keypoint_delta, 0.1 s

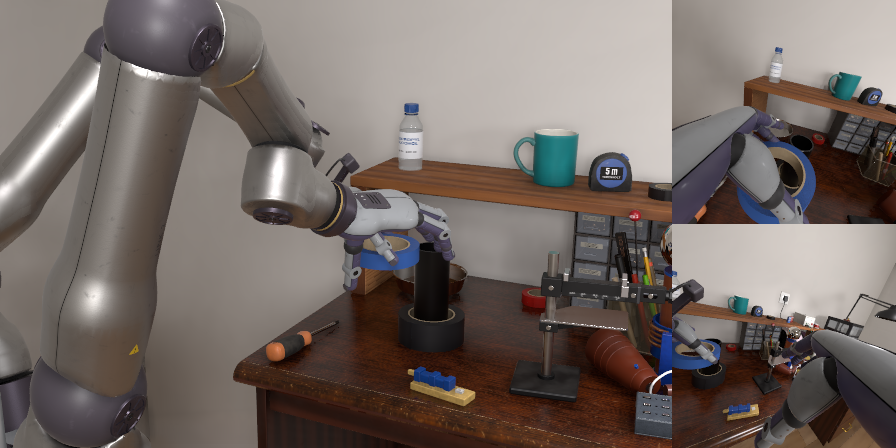R 73 360 1108, 19 85 49, 88 -37 29, 106, tips 16 -12 136, 28 115 137, 6 116 138, -18 116 134. L 88 411 1373, 74 67 8, 2 10 -100, 106, tips 10 16 134, 30 -125 133, 5 -105 141, -17 -106 136. Camera 617, 0 27 96, 100 0 0

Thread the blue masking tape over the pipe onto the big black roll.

R500500500 L536482525507499520489501507t496478504i500500500m500513500r501514501
